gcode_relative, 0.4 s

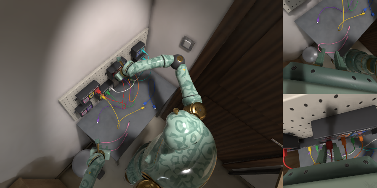R 580 -210 1139, 49 -2 -87, -4 -100 0, 20. L 369 188 992, 24 -44 -87, -87 -50 1, 30. Base. Camera 170 260 2103, 19 -42 -89, -80 -58 11

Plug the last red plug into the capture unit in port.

T1 G91 G1 X6.4 Y-0.9 Z-0.9 A-0.1 B-0.9 C-0.4 S0.0
T2 G91 G1 X-0.3 Y-0.1 Z0.1
